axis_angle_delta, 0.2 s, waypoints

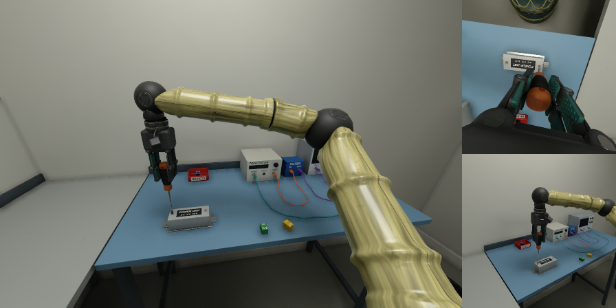R 642 106 218, 0 0 -100, 21 98 0, 31. Base. Camera 142 -17 483, 91 -17 -39, -18 -98 0

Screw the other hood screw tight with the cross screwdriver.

position: 0.0 0.0 -0.4; rotation: 0.93 0.30 -0.20 0.1; gripper: 2.2
base: 0.0 0.0 0.0
